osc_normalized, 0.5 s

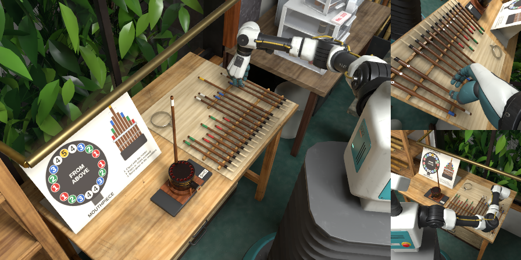R 333 -610 84, -18 -30 -94, 48 80 -35, 14, tips 15 32 125, 24 61 125, 7 61 126, -9 40 66, -21 40 59. Base. Camera 409 572 1136, 7 -64 -76, -99 -11 0

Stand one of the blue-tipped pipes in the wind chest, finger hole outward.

[-0.017, -0.017, -0.070, -0.010, 0.000, -0.004, 0.71, 0.000, 0.000, 0.000, 0.000, 0.000, 0.000, 0.000, 0.000, 0.000, 0.000, 0.000, 0.000, 0.000, 0.000, 0.000, 0.000, 0.000, 0.000]
